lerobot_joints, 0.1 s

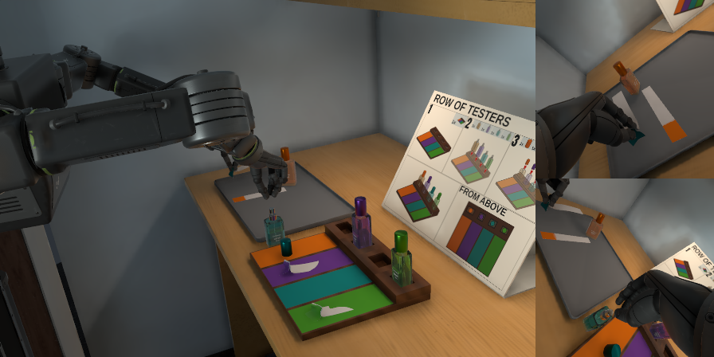R joints 93 3 -113 92 53 -52 76, 493 134 130, 0 0 -100, 84 54 0, 4, tips 13 31 104, 20 48 105, 5 47 105, -8 34 55, -18 33 50. L joints 85 88 -114 103 60 -31 47, 454 464 77, -3 -11 -99, -98 -22 5, 0, tips 13 -31 105, 21 -39 105, 3 -37 105, -8 -36 47, -18 -35 43. Torso joints 751. Base. Camera 344 -901 604, 13 91 -39, 97 -19 -12
{"right_j1.pos": 93.5, "right_j2.pos": 3.0, "right_j3.pos": -112.7, "right_j4.pos": 92.4, "right_j5.pos": 53.3, "right_j6.pos": -51.5, "right_j7.pos": 76.1, "right_grip.pos": 5, "right_thumb_x.pos": 12.8, "right_thumb_y.pos": 31.1, "right_thumb_z.pos": 104.3, "right_index_x.pos": 19.8, "right_index_y.pos": 47.6, "right_index_z.pos": 105.3, "right_middle_x.pos": 5.4, "right_middle_y.pos": 47.2, "right_middle_z.pos": 105.2, "right_ring_x.pos": -8.1, "right_ring_y.pos": 33.6, "right_ring_z.pos": 55.3, "right_little_x.pos": -17.7, "right_little_y.pos": 32.6, "right_little_z.pos": 50.3, "left_j1.pos": 85.0, "left_j2.pos": 88.3, "left_j3.pos": -113.6, "left_j4.pos": 103.0, "left_j5.pos": 59.8, "left_j6.pos": -31.5, "left_j7.pos": 47.3, "left_grip.pos": 0, "left_thumb_x.pos": 13.0, "left_thumb_y.pos": -31.0, "left_thumb_z.pos": 105.2, "left_index_x.pos": 21.3, "left_index_y.pos": -39.0, "left_index_z.pos": 104.6, "left_middle_x.pos": 2.5, "left_middle_y.pos": -37.1, "left_middle_z.pos": 104.6, "left_ring_x.pos": -8.5, "left_ring_y.pos": -36.1, "left_ring_z.pos": 46.9, "left_little_x.pos": -18.2, "left_little_y.pos": -35.1, "left_little_z.pos": 42.8, "t1.pos": 751.3, "forward.pos": 0.0, "left.pos": 0.0, "turn_left.pos": 0.0}

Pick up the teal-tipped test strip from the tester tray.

{"right_j1.pos": 93.5, "right_j2.pos": 3.0, "right_j3.pos": -112.7, "right_j4.pos": 92.4, "right_j5.pos": 53.3, "right_j6.pos": -51.5, "right_j7.pos": 76.1, "right_grip.pos": 5, "right_thumb_x.pos": 12.8, "right_thumb_y.pos": 30.5, "right_thumb_z.pos": 104.7, "right_index_x.pos": 19.9, "right_index_y.pos": 47.1, "right_index_z.pos": 105.5, "right_middle_x.pos": 5.4, "right_middle_y.pos": 47.4, "right_middle_z.pos": 105.3, "right_ring_x.pos": -8.2, "right_ring_y.pos": 33.7, "right_ring_z.pos": 55.1, "right_little_x.pos": -17.6, "right_little_y.pos": 32.6, "right_little_z.pos": 50.5, "left_j1.pos": 84.6, "left_j2.pos": 86.4, "left_j3.pos": -112.0, "left_j4.pos": 106.6, "left_j5.pos": 67.2, "left_j6.pos": -33.5, "left_j7.pos": 52.7, "left_grip.pos": 0, "left_thumb_x.pos": 14.4, "left_thumb_y.pos": -49.1, "left_thumb_z.pos": 97.9, "left_index_x.pos": 17.4, "left_index_y.pos": -32.5, "left_index_z.pos": 101.0, "left_middle_x.pos": 4.6, "left_middle_y.pos": -31.3, "left_middle_z.pos": 101.0, "left_ring_x.pos": -8.9, "left_ring_y.pos": -35.6, "left_ring_z.pos": 47.3, "left_little_x.pos": -17.8, "left_little_y.pos": -34.9, "left_little_z.pos": 43.1, "t1.pos": 751.3, "forward.pos": 0.1, "left.pos": 0.0, "turn_left.pos": 0.0}
